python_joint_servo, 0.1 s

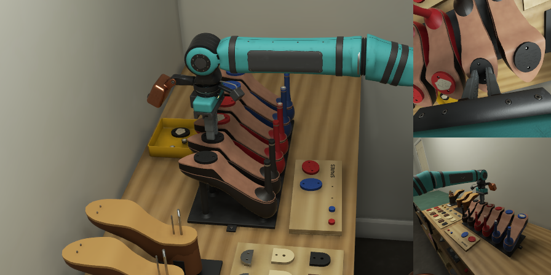R joints -7 11 79 0 90 6, 765 88 210, 0 0 -100, -2 100 0, 16. Base. Camera 216 1468 1174, 32 -77 -55, -94 -33 -8
arm.servo_j([-0.124, 0.195, 1.381, -0.001, 1.564, 0.100])
arm.gripper.move(0.016)
base.move(0.000, 0.000, 0.000)

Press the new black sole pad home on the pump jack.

arm.servo_j([-0.078, 0.199, 1.343, -0.001, 1.599, 0.010])
